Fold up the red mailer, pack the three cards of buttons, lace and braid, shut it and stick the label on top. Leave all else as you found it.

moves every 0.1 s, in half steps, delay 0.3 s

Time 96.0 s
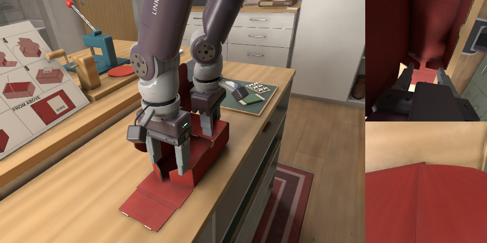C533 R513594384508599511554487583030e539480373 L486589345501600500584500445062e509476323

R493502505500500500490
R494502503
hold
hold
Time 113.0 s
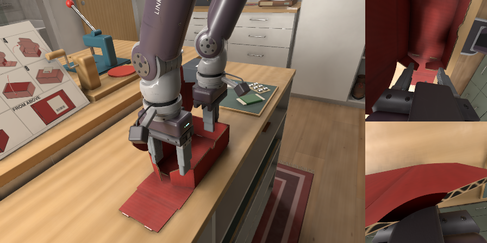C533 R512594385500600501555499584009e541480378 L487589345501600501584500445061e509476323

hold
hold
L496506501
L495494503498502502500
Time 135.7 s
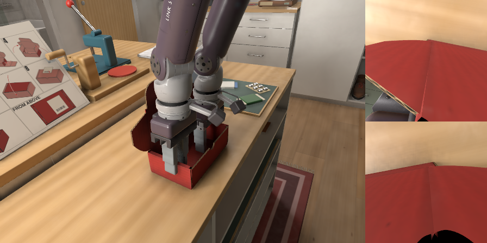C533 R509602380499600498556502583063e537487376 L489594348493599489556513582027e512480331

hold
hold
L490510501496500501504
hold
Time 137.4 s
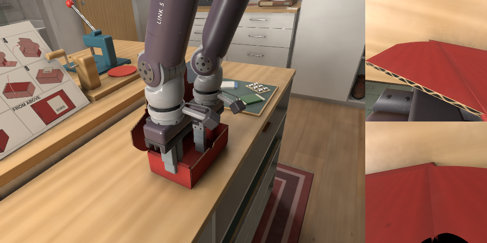C533 R509602380499600498556502583064e537487376 L488593347500600500556500583009e508478326

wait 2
L495514505
L495518505
L495524505
L495528505
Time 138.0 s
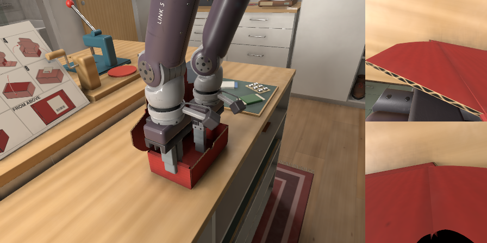C533 R509602380499600498556502583063e537487376 L488593347500600500556500583009e508478326

L495532505
L495532503
L497530504
hold
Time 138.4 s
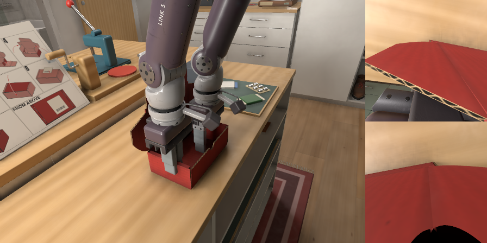C533 R509602380498600498556502583064e537487376 L488594347499600500556500583010e508479327

hold
R499510504 L497520504500502498519
R499492506 L495506503
R501446508505498497500 L494466499500512498500
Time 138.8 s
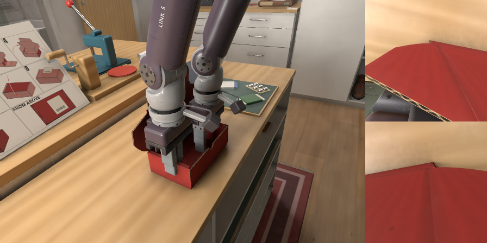C533 R509602380498600498556502583064e537487376 L488594347499600500556500583009e508479327

R508404513502494498500 L491420495500526500500
R533408539502482498500 L488416484500548500500
R555438570500468498500 L481432479498566500507
R568468594500458498500 L472446480498576500500
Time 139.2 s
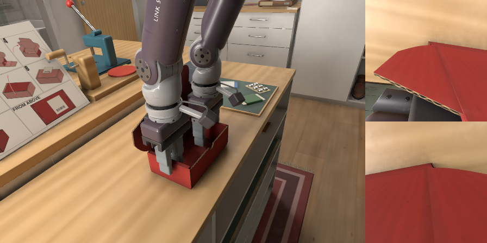C533 R509595381500600499555501583064e539483375 L486590347500600500561500579028e508477326

R576484607500452498500 L468448483498580500505
R582500608500450498500 L467450489498582500500
R586510609502448498507 L464452495500580500500
R588520607503444496500 L459454504502580498500
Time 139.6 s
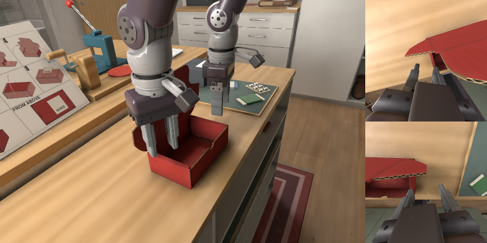C533 R522582396499600499533501594064e550469382 L483575342500600501591500542040e511466318

R584524607502444498508 L456456510504580499500
R582526606502444498500 L454460512504578499500
R575526597502450498500 L458464510504570501500
R550518563502468498500 L471476508502546500500
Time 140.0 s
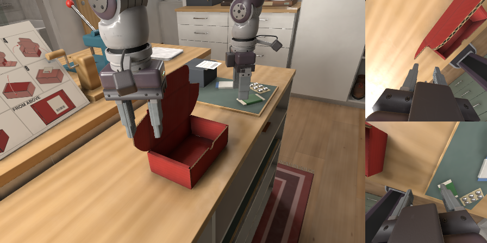C533 R540584418500600499495501600078e560468397 L476564342501600503599499484040e511461313

R522510529502486498500 L485492504500520500500
L492502503500506500500
L494504501
R496504501502500498500
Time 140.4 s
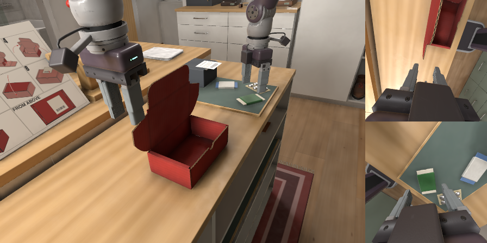C533 R553588434500600499465501594078e569472410 L470556343503600504583500444040e510462312

hold
hold
R497528504500504500500
R499552506500506500494
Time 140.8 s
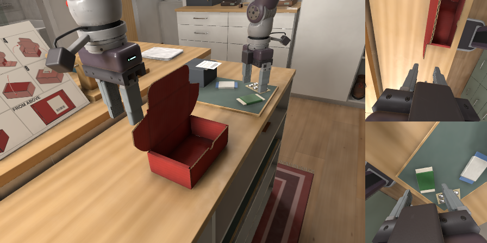C533 R553588434500600500465500594078e569472410 L469557343503600504582500443040e510462312

R499558504
R497546504
R496532501
R496520501
